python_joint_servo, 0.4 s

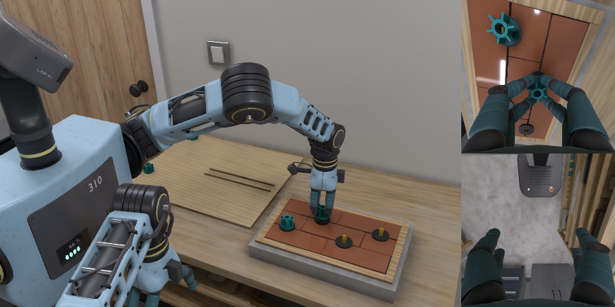R joints 91 23 -80 128 98 -98 15, 284 -21 212, 0 0 -100, 0 100 0, 112, tips 19 -66 131, 19 66 131, -19 66 131, -19 -66 131. L joints 121 2 132 98 -124 -49 -154, 401 496 91, -1 1 -100, -19 98 1, 6, tips 19 10 131, 19 -12 131, -19 -9 131, -19 12 131. Torso joints 747. Base. Camera 676 -406 832, -44 73 -52, 88 47 -7
right.servo_j([1.596, 0.407, -1.388, 2.231, 1.708, -1.709, 0.264])
right.gripper.move(0.112)
right.move_thumb(0.019, -0.066, 0.131)
right.move_index(0.019, 0.066, 0.131)
right.move_middle(-0.019, 0.066, 0.131)
right.move_ring(-0.019, -0.066, 0.131)
left.servo_j([2.105, 0.032, 2.299, 1.709, -2.168, -0.857, -2.684])
left.gripper.move(0.006)
left.move_thumb(0.019, 0.010, 0.131)
left.move_index(0.019, -0.012, 0.131)
left.move_middle(-0.019, -0.009, 0.131)
left.move_ring(-0.019, 0.012, 0.131)
torso.move(0.747)
base.move(0.000, 0.000, 0.000)

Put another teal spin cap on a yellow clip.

right.servo_j([1.595, 0.407, -1.389, 2.231, 1.706, -1.709, 0.263])
left.servo_j([2.045, -0.018, 2.240, 1.706, -2.075, -0.921, -2.191])
left.gripper.move(0.026)
left.move_thumb(0.019, 0.021, 0.131)
left.move_index(0.019, -0.021, 0.131)
left.move_middle(-0.019, -0.024, 0.131)
left.move_ring(-0.019, 0.021, 0.131)
